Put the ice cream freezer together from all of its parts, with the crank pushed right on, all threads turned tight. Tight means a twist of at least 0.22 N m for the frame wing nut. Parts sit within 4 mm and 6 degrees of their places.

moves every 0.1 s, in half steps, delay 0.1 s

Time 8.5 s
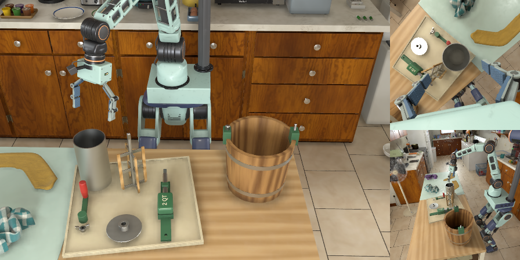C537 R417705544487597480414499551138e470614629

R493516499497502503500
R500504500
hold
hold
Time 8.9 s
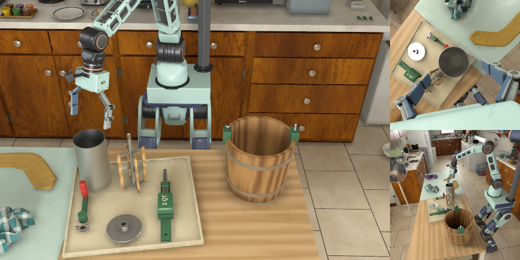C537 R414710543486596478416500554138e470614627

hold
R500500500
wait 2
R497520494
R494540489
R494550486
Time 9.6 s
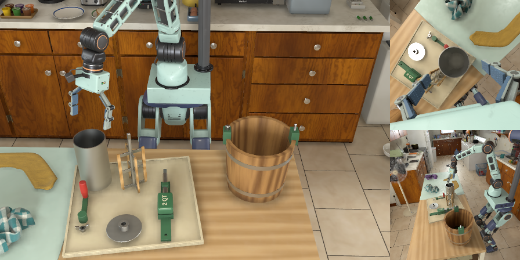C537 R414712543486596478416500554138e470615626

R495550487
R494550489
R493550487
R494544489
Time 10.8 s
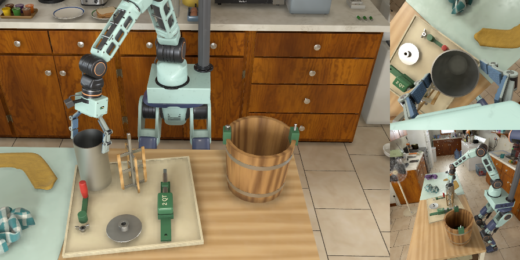C537 R412731537486597478416500554126e466620614

R499500501500500500460
R500500500500502500460
R500500500500502500490
R500500500500500500490
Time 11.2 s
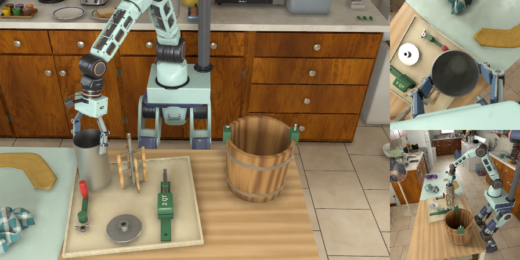C537 R412731538486597478416501554110e466620614

R500500500500500500490
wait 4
R500468503500498500500
R502434507
R503406511500496500500
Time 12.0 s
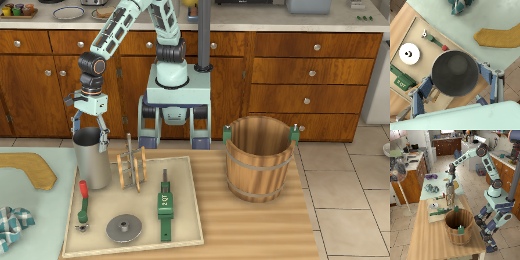C537 R412727538486597478416500554110e466620616

R509396514500492500500
R515392517501488501500
R522394521503484500500
R529400519501480499500
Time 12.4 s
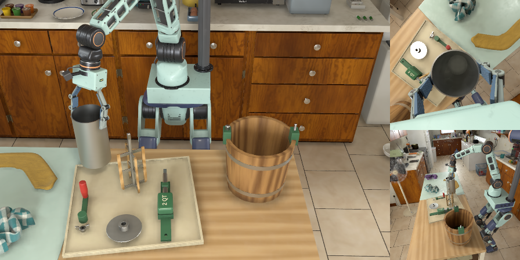C537 R414704542488597478412499548110e469615626

R536402517501478499500
R546406516503478500500
R556408514503478500500
R564414514501478499500
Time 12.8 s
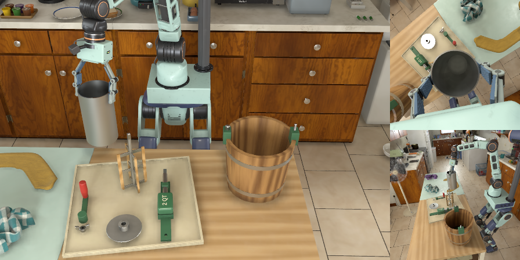C537 R423684546492597479406499533110e471612636

R568422515501478499500
R578428513501478499500
R584434510501478499500
R591440509501478499500
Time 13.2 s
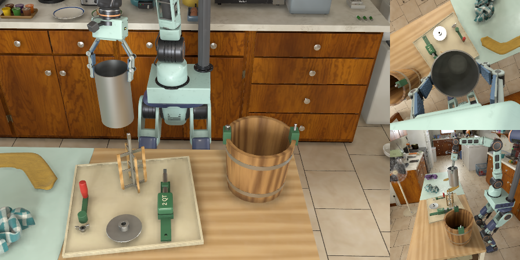C537 R439667549496598479401499517110e473610644

R591448509500478500500
R596454506499478499500
R599458505500478497500
R601466504501478499500
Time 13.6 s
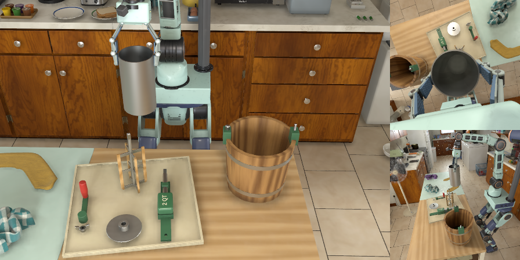C537 R459656551499598478400499501110e475610648

R603472501501478499500
R605478502500478497500
R606482501500478497500
R605486500499478499500
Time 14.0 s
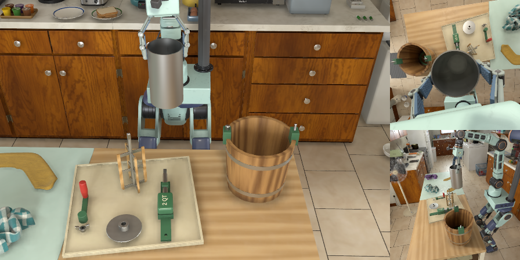C537 R482651551503598479401500484110e477610649

R605490497499478499500
R603496498499480499500
R606500495500478497500
R606504495500478497500
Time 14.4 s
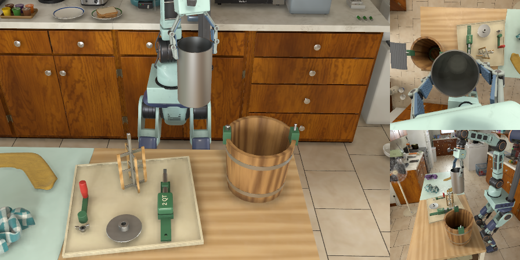C537 R505649551507598479405500468110e479610645

R606508493497478497500
R606512493497478497500
R602516491499478499500
R600524487499480499500
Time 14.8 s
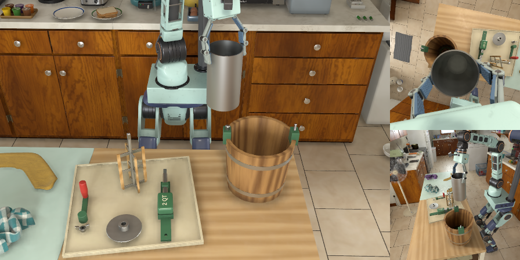C537 R528652549511597480412500453110e484611638

R599530486497480497500
R594536484497482497500
R587544480497486497500
R570552475499490499500
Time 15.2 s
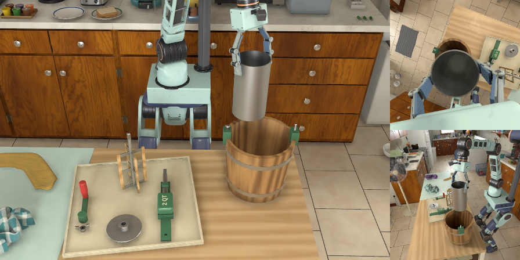C537 R550659545515597480419500441110e490614629

R547550476499494499500
R524532484
R505510494
R499500499
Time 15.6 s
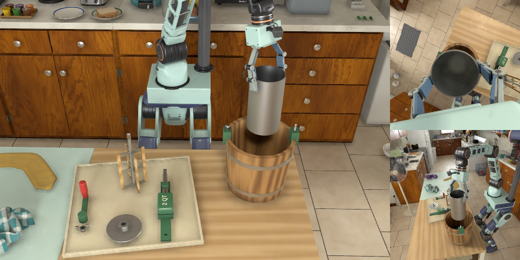C537 R559669541516597480422500438110e495618623

hold
hold
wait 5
R499496501
hold
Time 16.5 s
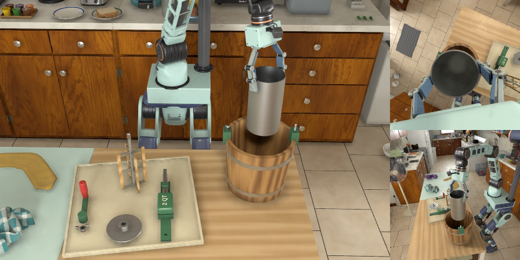C537 R559669541516597480422500438110e495618623

hold
R499498501
R499500501
R499508499501500501500
R497518497
R498528496501500501500
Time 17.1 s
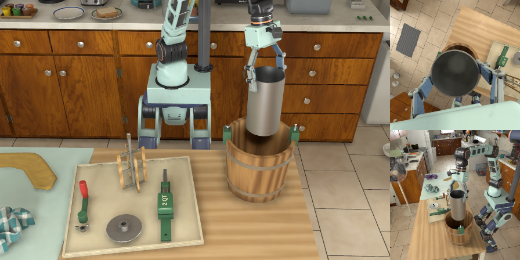C537 R558670541516597480422500438110e495618623

R499532499501500501500
R497544500
R499558501
R499572501
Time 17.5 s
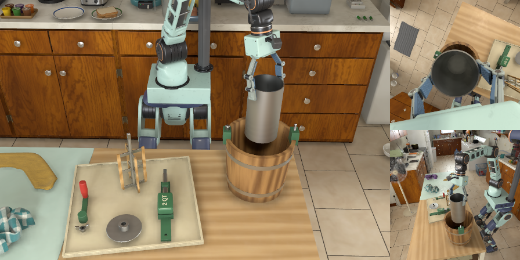C537 R558678540515597481422500438110e495618622

R499586501
R499594501
R499594501e513506493
R500592503
